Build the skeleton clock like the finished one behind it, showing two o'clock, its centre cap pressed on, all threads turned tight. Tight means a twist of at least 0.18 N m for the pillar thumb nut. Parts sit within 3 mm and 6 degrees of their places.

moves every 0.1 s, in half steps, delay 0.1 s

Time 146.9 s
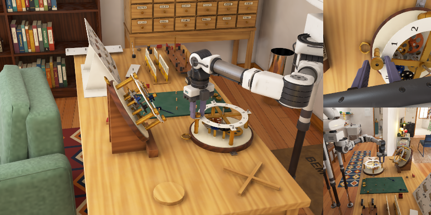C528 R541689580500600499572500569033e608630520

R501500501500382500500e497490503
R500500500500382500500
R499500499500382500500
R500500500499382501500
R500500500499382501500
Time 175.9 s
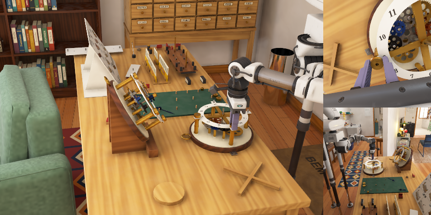C528 R573689561500600499506501600026e648631511

R499502501501614499500
R499502501503614500500
R499502501503614500500
R499502501503614500500
R499502501500614500500
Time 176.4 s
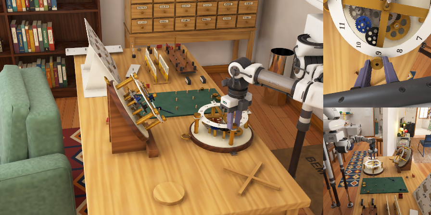C528 R573689560500600499592500540026e647637510

R499502501500614500500
R499502501501614499500e496522499
R499502501501614499500
R499502501501614499500
R499502501501614499500
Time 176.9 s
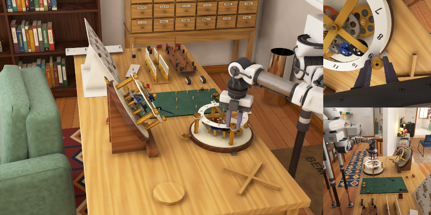C528 R573689560500600499588499452026e646641510

R500502503501614499500
R499502501500614500500e500494500
R500502500500614500500e501480501
R500502500500614500500
R500504500500606500510
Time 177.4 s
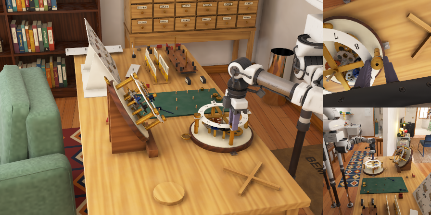C528 R573689561500600499507499400026e646641510

R500502500500568500507
R500502500500528500500
hold
R500502500
hold
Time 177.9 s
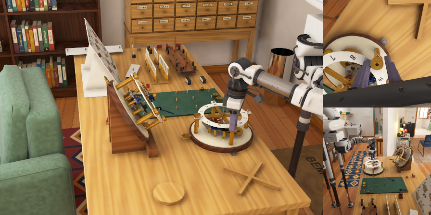C528 R573689561500600499466499406033e646642510

R500500500500492500500
R500500500500456500500
R500500500500414500500
R500500500500392500500
R500500500500390500500
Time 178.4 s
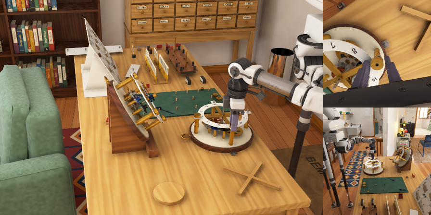C528 R573689561500600499506499400033e646641510

R500500500500390500500
R500500500500388500500
R500500500500388500500
R500500500500388500500
R500500500500388500500
